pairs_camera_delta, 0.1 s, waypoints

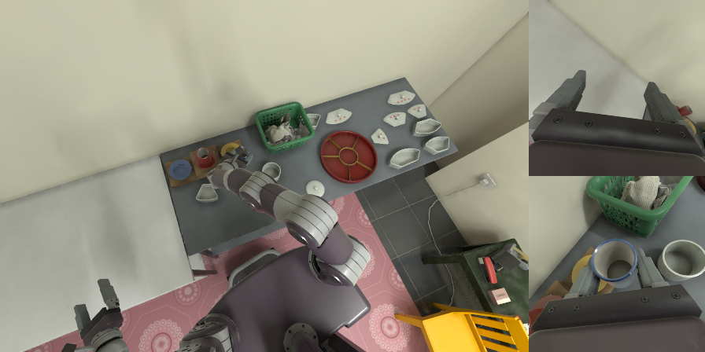R -89 -92 1069, 33 -44 83, 89 44 -11, 56. L -498 348 723, -62 -60 50, 68 -74 -4, 94. Base. Camera 1092, 4 -36 -93

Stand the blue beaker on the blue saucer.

R: position x=-30 y=+15 z=-18 rotation rx=+0.7 ry=-4.7 rz=-12.5 grip=-10 | L: position x=+0 y=+0 z=+0 rotation rx=-0.2 ry=+0.0 rz=+0.4
